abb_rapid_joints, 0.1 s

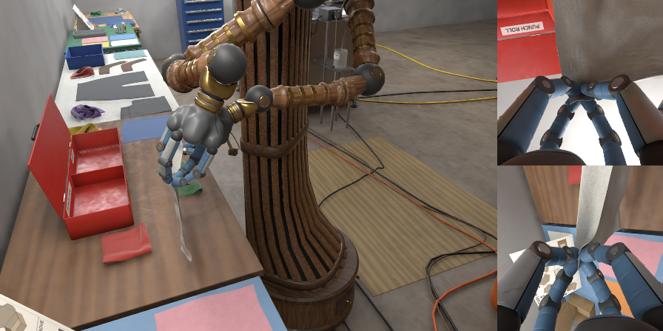R joints -21 -59 89 131 31 -111 -39, -45 -772 1154, -34 -39 -85, 94 -15 -31, 4, tips 0 -13 176, 11 0 175, 1 11 175, -10 -2 174. L joints -55 46 -76 84 37 -23 -47, -174 -599 1129, -58 -76 -30, 75 -35 -56, 5, tips 0 14 176, 12 2 175, -2 -11 174, -12 0 174. Torso joints 532. Base. Camera 443 -1317 1599, -41 76 -51, 89 45 -3
T_ROB_R: MoveAbsJ [-20.7,-59.2,88.8,131.3,31.5,-110.7,-38.9], vmax, fine, tool0;
T_ROB_R: g_MoveTo 3.8;
T_ROB_R: Set_thumb [0.0,-12.8,175.6];
T_ROB_R: Set_index [11.2,0.2,174.5];
T_ROB_R: Set_middle [1.2,10.7,175.2];
T_ROB_R: Set_ring [-10.5,-2.1,174.2];
T_ROB_L: MoveAbsJ [-54.5,45.5,-75.9,84.2,37.2,-23.4,-46.7], vmax, fine, tool0;
T_ROB_L: g_MoveTo 5.1;
T_ROB_L: Set_thumb [0.0,14.0,175.5];
T_ROB_L: Set_index [11.7,1.7,174.6];
T_ROB_L: Set_middle [-2.0,-10.7,174.5];
T_ROB_L: Set_ring [-11.9,-0.1,173.9];
Set_torso [532.4];
Set_base [0.0,0.0,0.0];

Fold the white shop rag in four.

T_ROB_R: MoveAbsJ [-20.9,-59.6,87.2,130.5,32.3,-109.1,-43.6], vmax, fine, tool0;
T_ROB_R: g_MoveTo 0.0;
T_ROB_R: Set_thumb [0.0,-4.9,170.9];
T_ROB_R: Set_index [-1.0,-0.2,167.1];
T_ROB_R: Set_middle [-0.2,-2.0,167.4];
T_ROB_R: Set_ring [1.0,0.4,167.1];
T_ROB_L: MoveAbsJ [-53.8,48.2,-78.4,82.8,46.6,-20.6,-46.6], vmax, fine, tool0;
T_ROB_L: g_MoveTo 0.0;
T_ROB_L: Set_thumb [0.0,7.4,171.8];
T_ROB_L: Set_index [-0.2,0.5,167.3];
T_ROB_L: Set_middle [0.2,0.8,167.3];
T_ROB_L: Set_ring [-0.9,0.5,167.4];
Set_torso [530.7];
